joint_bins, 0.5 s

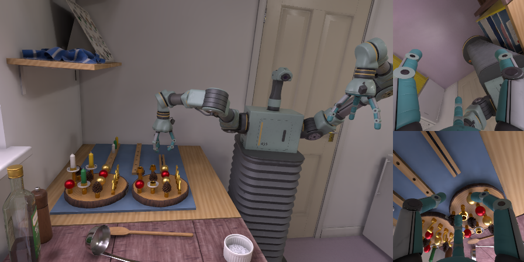R joints 115 15 81 119 39 95 -18, 186 -561 164, -1 -1 -100, 81 58 -1, 56, tips 0 -36 147, 31 18 147, -31 18 147. L joints 142 28 -103 82 -100 139 -88, 421 166 417, 0 0 -100, 0 -100 0, 142, tips 0 82 147, 71 -41 147, -71 -41 147. Torso joints 343. Base. Camera 1285 -412 568, -96 1 -27, -1 100 8

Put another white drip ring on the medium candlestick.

160 179 97 143 133 101 78 100 128 128 128 128 128 128 128 128 128 128 128 128 128 128 128 128 255 128 128 128 128 128 128 128 128 128 128 128 128 128
